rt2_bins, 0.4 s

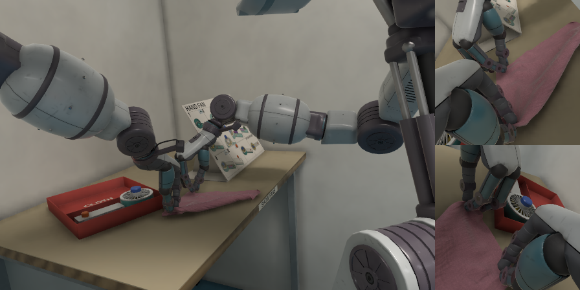R 515 268 33, 0 5 -100, -11 99 5, 0, tips 21 53 151, 30 66 154, 6 65 152. L 388 350 33, 1 0 -100, -93 36 -1, 0, tips 22 -50 152, 30 -69 154, 6 -68 153. Base. Camera -432 378 358, 96 -20 -21, -22 -97 -8

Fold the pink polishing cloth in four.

0 128 128 137 127 128 128 255 128 128 128 128 128 128 128 128 128 128 128 134 128 128 133 255 128 128 128 128 128 128 128 128 128 128 128 128
